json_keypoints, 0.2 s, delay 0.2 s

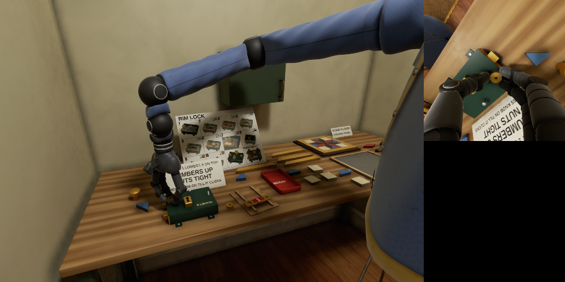R 704 86 64, 0 -1 -100, 99 15 0, 17, tips 0 -20 176, 15 19 178, -15 19 178. Base. Camera 160 427 484, 66 -68 -34, -73 -68 -5
{"arm": {"points": [703.8, 87.3, 183.9, 685.6, 83.4, 63.9, 722.4, 88.8, 63.9], "thumb": [0.0, -20.2, 176.2], "index": [15.2, 19.4, 178.1], "middle": [-15.2, 19.5, 177.7]}, "base": [0.0, 0.0, 0.000]}

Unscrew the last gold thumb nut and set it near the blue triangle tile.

{"arm": {"points": [704.0, 85.2, 184.3, 698.5, 76.3, 64.3, 710.6, 92.2, 64.3], "thumb": [0.0, -0.4, 167.4], "index": [15.2, 3.3, 171.9], "middle": [-15.2, 4.4, 171.8]}}
